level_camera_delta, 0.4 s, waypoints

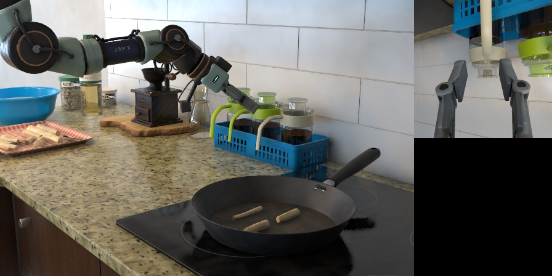R 96 243 1284, 77 61 16, -20 0 98, 40. Base. Camera 390, 0 24 97, 100 1 0

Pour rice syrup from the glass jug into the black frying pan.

R545539515500500500496 B500500500
